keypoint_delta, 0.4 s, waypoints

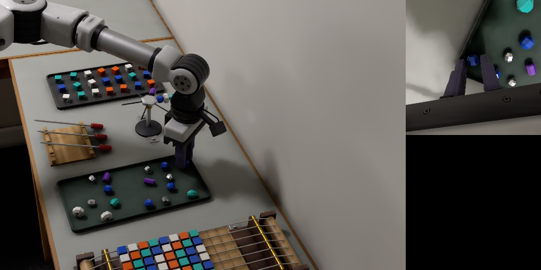R 24 903 1011, 1 100 0, -46 1 -89, 23. Base. Camera 930, 5 64 77, 100 -7 0

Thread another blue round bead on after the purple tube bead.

R500502501489501478510500519 B500500500
